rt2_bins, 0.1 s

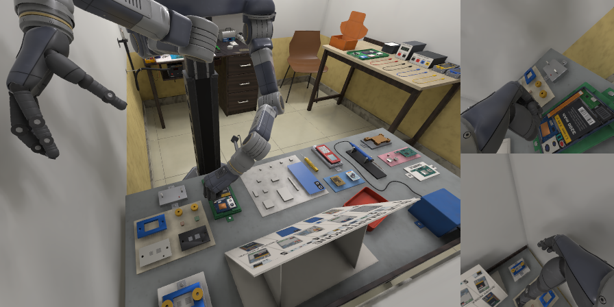R 613 -332 471, 38 43 -82, 58 -80 -15, 96, tips 15 -12 123, 21 106 124, 4 106 125, -13 107 122, -28 104 102. L 516 -121 60, 6 -11 -99, 4 99 -11, 0, tips 23 -45 82, 17 -49 125, 6 -44 74, -10 -40 67, -23 -39 60. Base. Camera 933 -218 654, -69 25 -68, 34 94 1

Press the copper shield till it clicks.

0 128 128 128 128 128 128 0 128 128 128 128 128 128 128 128 128 128 128 128 128 128 128 127 128 130 126 129 141 255 128 128 127 128 128 128 128 128 128 128 128 128 128 128 128 128 128 128
